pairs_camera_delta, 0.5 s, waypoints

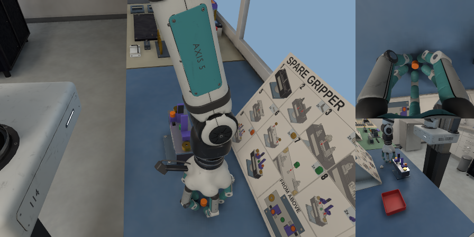R 63 197 593, 0 77 64, 83 -35 43, 30, tips 0 -22 146, 21 -7 147, 14 19 147, -13 19 146, -22 -7 146. Camera 548, 0 -77 -64

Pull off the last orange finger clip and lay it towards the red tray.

position x=-4 y=-50 z=-28 grip=+1 thumb thumb_x=+0 thumb_y=+0 thumb_z=+0 index index_x=+0 index_y=+0 index_z=+0 middle middle_x=+0 middle_y=+0 middle_z=+0 ring ring_x=+0 ring_y=+1 ring_z=+0 little little_x=+0 little_y=+0 little_z=+0
